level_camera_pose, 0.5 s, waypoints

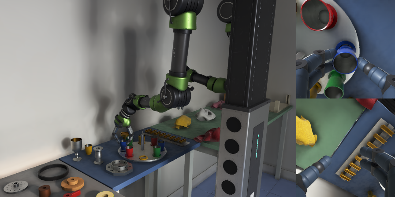R 211 408 1671, 0 100 0, -2 0 -100, 47, tips 0 -33 146, 12 31 147, -12 31 147. L -129 543 1384, 3 100 -1, -99 3 14, 31, tips 0 25 145, 12 -22 147, -12 -23 146. Base. Camera 1410, 0 21 98, 100 -1 0
R553602668500600500498500400047t500500500i500500500m500500500 L468636596503600499401503514031t500500500i500500500m500500500 B500500500

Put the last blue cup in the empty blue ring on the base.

L468638596503600499401503514016t500492498i500507498m500507498
